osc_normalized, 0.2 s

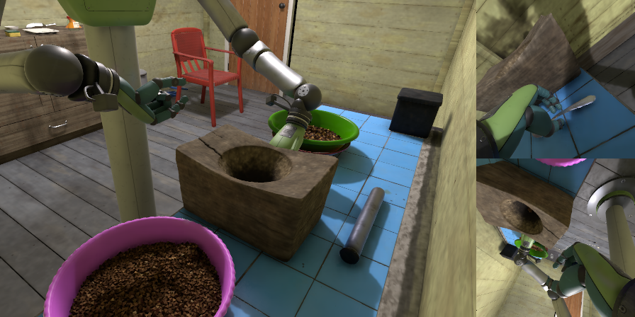R 528 -45 271, -5 98 19, -16 18 -97, 13, tips 15 27 125, 15 67 126, 7 44 74, -10 40 66, -21 39 60. L 580 201 21, 3 -8 -100, -28 96 -9, 17, tips 15 -31 125, 24 -63 126, 6 -63 125, -10 -41 62, -22 -40 56. Camera 1055 -327 448, -67 56 -48, 62 78 4

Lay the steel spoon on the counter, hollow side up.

[0.000, 0.000, 0.000, 0.000, 0.000, 0.000, 0.74, 0.000, 0.000, 0.000, 0.000, 0.000, 0.000, 0.000, 0.000, 0.000, 0.000, 0.000, 0.000, 0.000, 0.000, 0.000, 0.001, 0.006, 0.056, 0.000, 0.000, 0.000, 0.38, 0.000, 0.037, 0.000, 0.000, -0.036, 0.000, 0.000, -0.033, 0.000, 0.000, -0.003, 0.007, 0.000, 0.002, 0.007]
